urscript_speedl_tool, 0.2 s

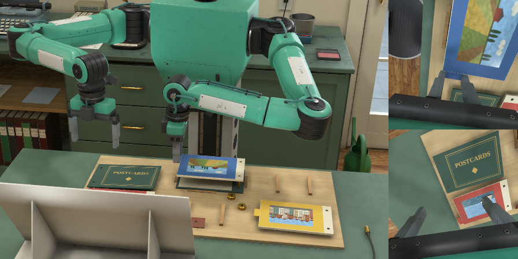R -256 760 1420, 0 100 -1, 96 0 -28, 110. L -35 855 1508, 0 100 0, -11 0 -99, 31. Base. Camera 915, 1 45 89, 100 -2 0

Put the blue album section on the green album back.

speedl(in_tool([0.000, 0.000, 0.000, 0.00, 0.00, 0.00]), a=5) # right
rq_move(0) # right
speedl(in_tool([0.003, 0.000, 0.032, 0.00, 0.00, 0.00]), a=5) # left
rq_move(254) # left
set_base([0.000, 0.000, 0.00])
